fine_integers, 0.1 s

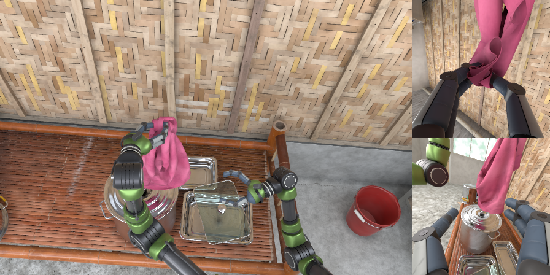R 514 248 550, 10 99 -4, 95 -9 31, 84, tips 0 -51 146, 12 50 146, -12 50 147. L 560 492 838, 81 -55 -21, 56 83 0, 0, tips 0 10 146, 12 -8 148, -12 -7 148. Camera -176 384 1783, 60 -3 -80, 4 -100 7
51416,24798,55022,-11550,-14339,-14906,8421,0,-5127,14577,1151,5036,14650,-1152,4973,14688,55951,49236,83795,5256,17226,-4304,0,0,957,14593,1152,-757,14781,-1151,-728,14801

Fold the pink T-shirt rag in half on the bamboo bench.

52395,24014,56929,-11713,-13867,-14185,8459,0,-5155,14575,1151,5074,14648,-1152,5011,14686,55339,47978,83573,6994,16776,-5601,0,0,-2201,12646,1152,1813,13392,-1151,1955,13317
